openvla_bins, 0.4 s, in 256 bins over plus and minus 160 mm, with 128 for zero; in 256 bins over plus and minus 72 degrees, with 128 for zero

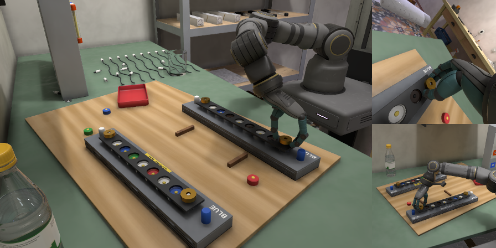R 227 31 649, 2 88 48, 77 30 -57, 31, tips 12 17 105, 18 60 106, 3 60 106. Base. Camera 411, -3 -88 -47

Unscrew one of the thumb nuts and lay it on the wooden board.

128 129 128 130 194 163 106 128 128 128 127 127 128 128 128 128 128 128 128
